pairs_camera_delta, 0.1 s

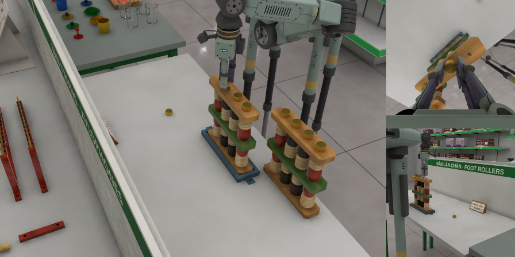R 95 -145 1321, -1 76 65, 29 -62 73, 26. Base. Camera 1021, 0 -77 -64

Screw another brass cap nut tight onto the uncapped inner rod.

position x=+13 y=+2 z=+2 rotation rx=+0.0 ry=-1.9 rz=-1.6 grip=-26 | base forward=+0 left=+0 turn_left=+0.0
